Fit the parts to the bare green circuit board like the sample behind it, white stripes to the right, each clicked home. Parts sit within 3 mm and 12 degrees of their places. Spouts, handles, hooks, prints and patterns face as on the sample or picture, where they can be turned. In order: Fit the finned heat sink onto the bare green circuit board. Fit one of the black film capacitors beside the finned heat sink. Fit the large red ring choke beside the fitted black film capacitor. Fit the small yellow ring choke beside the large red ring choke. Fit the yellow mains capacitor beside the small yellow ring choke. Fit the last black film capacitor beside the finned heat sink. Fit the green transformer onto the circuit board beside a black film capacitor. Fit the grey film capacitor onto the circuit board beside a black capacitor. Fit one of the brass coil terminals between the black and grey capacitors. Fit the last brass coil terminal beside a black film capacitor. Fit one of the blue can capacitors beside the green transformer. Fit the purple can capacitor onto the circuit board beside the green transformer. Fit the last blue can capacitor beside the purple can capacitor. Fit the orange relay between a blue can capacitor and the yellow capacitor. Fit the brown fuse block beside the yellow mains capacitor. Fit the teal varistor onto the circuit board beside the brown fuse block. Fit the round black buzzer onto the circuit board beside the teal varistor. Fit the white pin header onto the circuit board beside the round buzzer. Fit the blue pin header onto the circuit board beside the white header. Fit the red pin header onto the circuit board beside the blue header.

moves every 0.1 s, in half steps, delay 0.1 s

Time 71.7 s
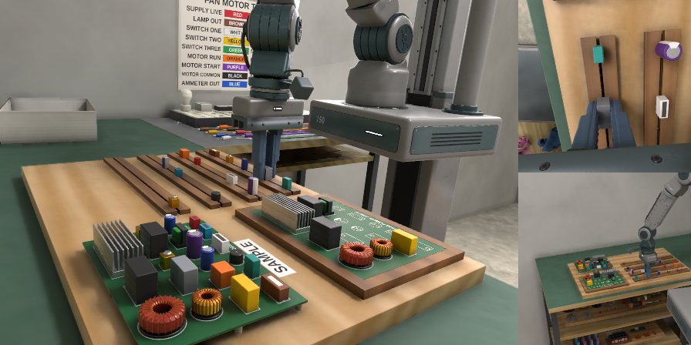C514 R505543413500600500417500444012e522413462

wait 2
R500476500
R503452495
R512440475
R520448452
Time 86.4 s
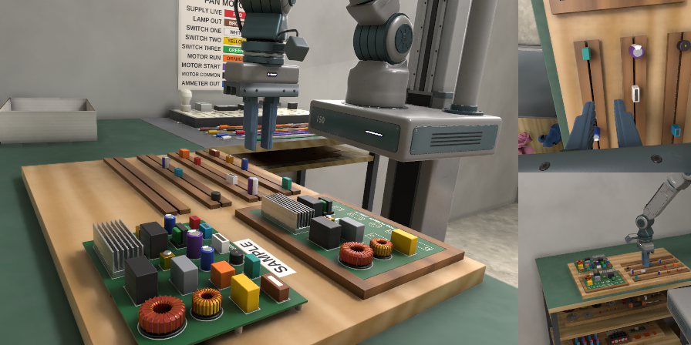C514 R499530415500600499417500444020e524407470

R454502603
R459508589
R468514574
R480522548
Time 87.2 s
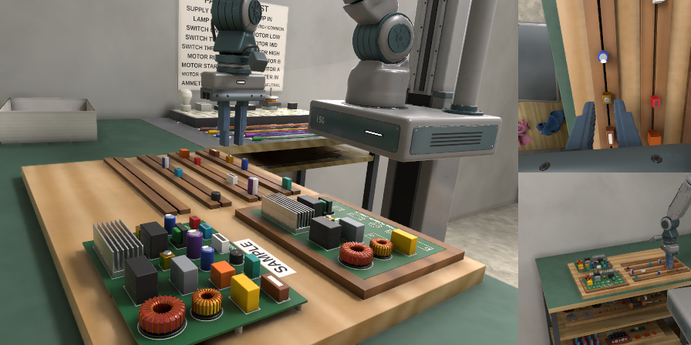C514 R489535437500600500417500444020e519406481

hold
R497518498
R495534497
R497540498
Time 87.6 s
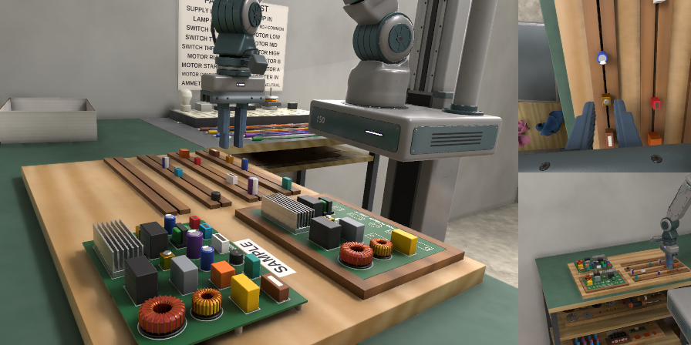C514 R489539437500600500417500444020e517408479

R500532500
R502518501
hold
hold
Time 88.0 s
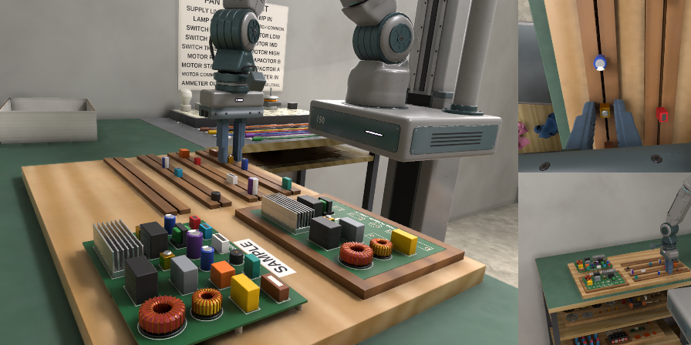C514 R489543437500600500417500444020e515410477

R500498500500500500480
hold
hold
hold
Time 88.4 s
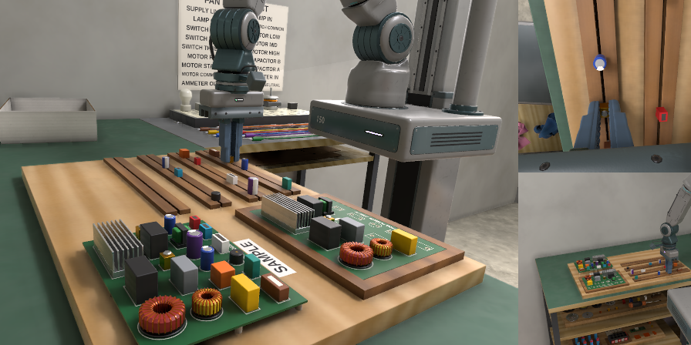C514 R489543436500600500417500444009e515410477

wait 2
R500480500
R502458497
R508444482
R516446463
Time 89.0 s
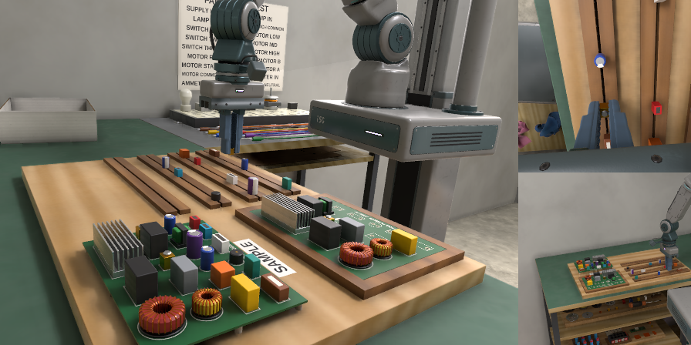C514 R489536435500600500417500444009e519407480

R524462436
R533480416
R539494405
R541500402
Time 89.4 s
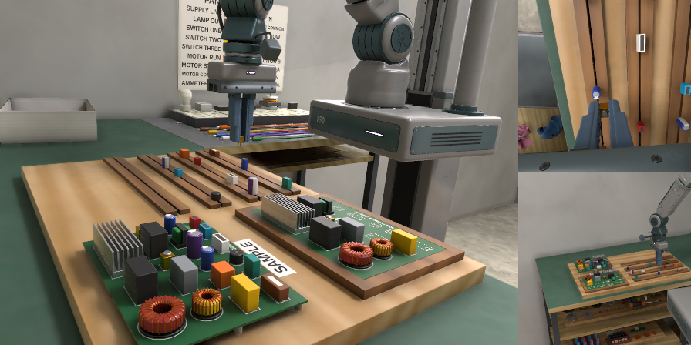C514 R495530419500600500417500444009e523407473

R540500403
R540500403
R540500403
R540502403
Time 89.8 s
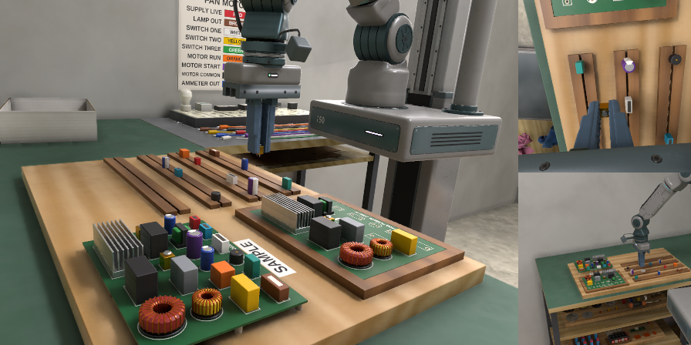C514 R504530399500600500417500444009e525412461

R536502410
R531504419
R525508434
R522512448
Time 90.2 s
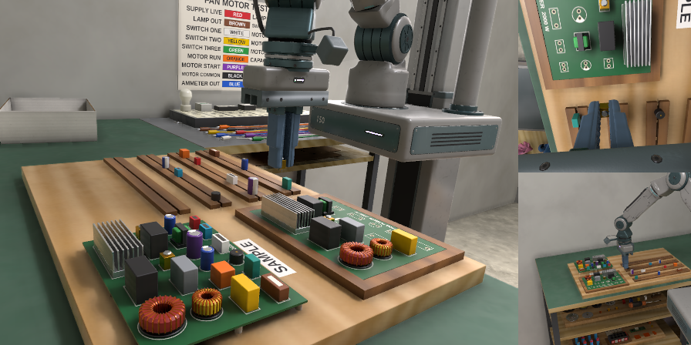C514 R511531382500600500417500444009e528419450

R515514465
R508512477
R503508490
hold
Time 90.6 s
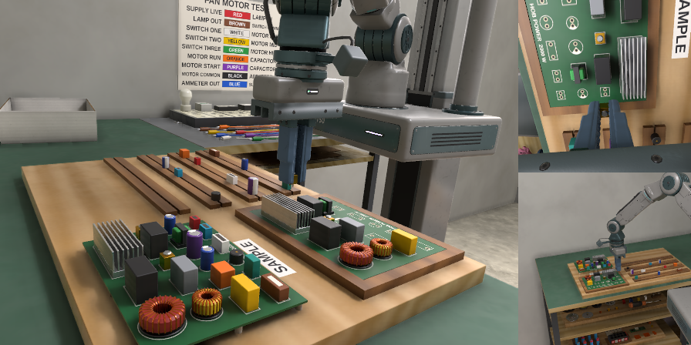C514 R513534377500600500417500444009e528423446

hold
hold
R501512498
R502522497
R502528497
